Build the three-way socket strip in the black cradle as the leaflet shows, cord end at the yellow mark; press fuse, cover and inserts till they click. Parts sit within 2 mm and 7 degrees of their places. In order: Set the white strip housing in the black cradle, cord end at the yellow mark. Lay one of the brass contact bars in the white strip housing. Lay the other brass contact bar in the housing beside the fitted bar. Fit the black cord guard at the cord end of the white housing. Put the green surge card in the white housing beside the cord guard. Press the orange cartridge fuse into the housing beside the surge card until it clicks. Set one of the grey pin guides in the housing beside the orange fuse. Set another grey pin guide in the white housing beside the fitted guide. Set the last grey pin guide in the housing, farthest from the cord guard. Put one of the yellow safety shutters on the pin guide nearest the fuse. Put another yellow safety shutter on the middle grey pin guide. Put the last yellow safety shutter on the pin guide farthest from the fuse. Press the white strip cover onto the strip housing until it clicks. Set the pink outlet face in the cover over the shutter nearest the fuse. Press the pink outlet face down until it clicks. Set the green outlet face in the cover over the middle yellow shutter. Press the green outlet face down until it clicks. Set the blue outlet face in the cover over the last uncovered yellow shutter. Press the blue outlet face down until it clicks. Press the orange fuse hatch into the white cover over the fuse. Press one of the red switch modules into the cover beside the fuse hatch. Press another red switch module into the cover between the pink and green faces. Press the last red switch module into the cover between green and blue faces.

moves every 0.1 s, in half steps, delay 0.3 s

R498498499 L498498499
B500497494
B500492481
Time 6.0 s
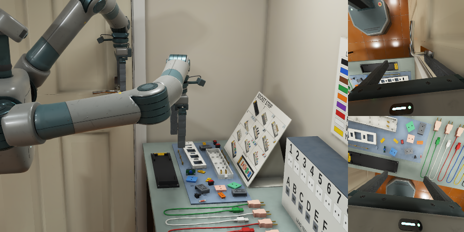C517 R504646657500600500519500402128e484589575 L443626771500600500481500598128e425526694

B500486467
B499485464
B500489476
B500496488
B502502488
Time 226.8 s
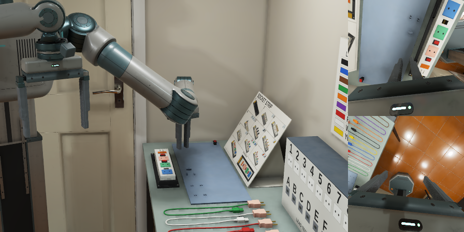C517 R432593524500600500413500450128e348536516 L512682735499600499419499441025e506611652

L585496616502422500500
L585496616502424500500
L582500612501430498500
L577502609501438498500
L570508596501448498500e476492625
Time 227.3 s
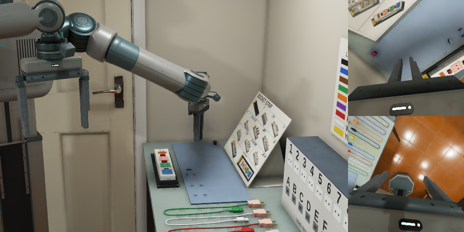C517 R432593524500600500413500450128e347536516 L527682756499600499459499409025e515600677

L558516581501462498500e465510611
L540518554501474498500e467518580
Le480514544
hold
hold
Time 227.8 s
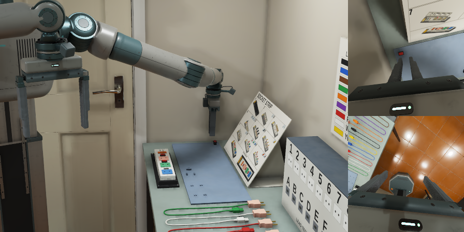C517 R432593524500600500413500450128e347536516 L545683780499600499506499400025e513595705

L498500499
hold
L498500500
L498508500500502500500
L498516499e489520505
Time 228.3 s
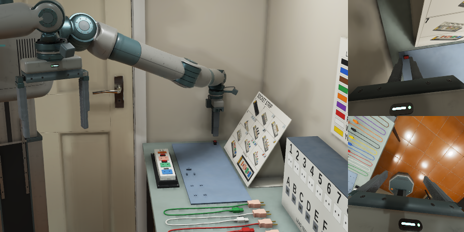C517 R432593524500600500413500450128e347536516 L548685783500600500512500401025e510596710

L498524499500504500500e483528506
L498526499e481532508
L498526500e482528510
L498524499e484526510
L498518500e483522508
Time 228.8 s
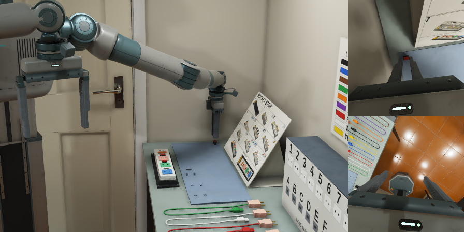C517 R432593524500600500413500450128e347536516 L548687783500600500511500401025e509599711

L498512500e487518507
Le491512504
hold
hold
hold
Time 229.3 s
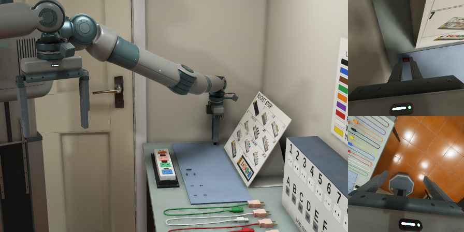C517 R432593524500600500413500450128e347536516 L548692783500600500510500401025e506604713

L498498500500500500485
hold
hold
hold
L496494499
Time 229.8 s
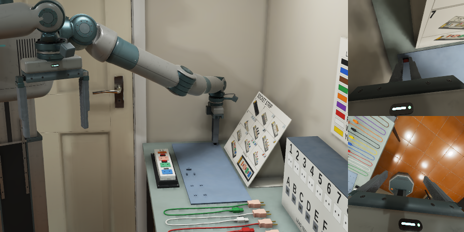C517 R432593524500600500413500450128e347536516 L548693783500600500510500401020e505604713

L495470497500502498504e507500484
L491444490500508500500
L475426465500518500500
L457426432500532500500
L440444401500542500500
L432462385500550500500
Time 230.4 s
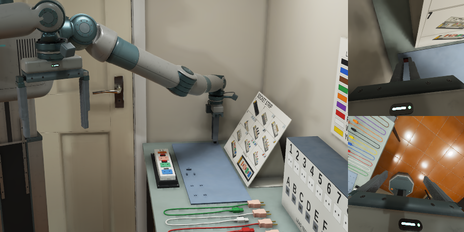C517 R432593524500600500413500450128e348536516 L548690783500600500509500400017e506604711

L426480378499556502500
L424490376499562502500
L422496377499566502500
L421500375499568502500
L421500375499570502500
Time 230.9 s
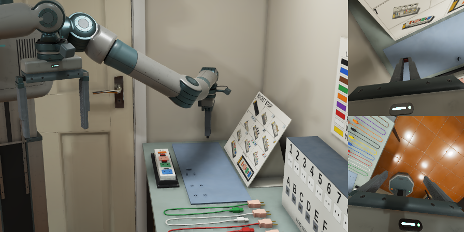C517 R432593524500600500413500450128e348536516 L537679765501600501481501402017e509610684

L421500375499570502500e444542376
L421500375499570502500e454516373
L423500374498568500500e451504372
L421502375499566502500e455488369
L421502375499566502500e439496373
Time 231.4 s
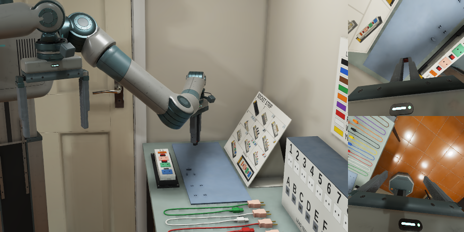C517 R432593524500600500413500450128e348535516 L522679739501600501438501422017e500620658

L421502375499562502500e429498375
L422500377499558502500e427486375
L425502384499550502500e425480382
L432506395500542502500e421482393
L446514418500530502500e423496417
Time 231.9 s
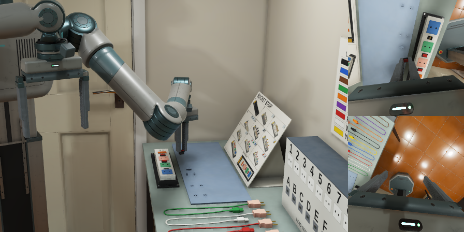C517 R432593524500600500413500450128e348535516 L508679716501600500411501455017e489621631

L461520439498520500500
L476516467
hold
L495502497
L498500500
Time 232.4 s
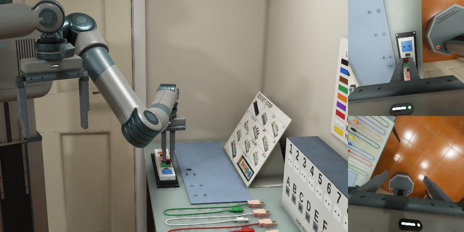C517 R432593524500600500413500450128e348535516 L495681693500600500401500486017e474619612

hold
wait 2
L498502500
L500506502
L500508500502502500500
L500508500
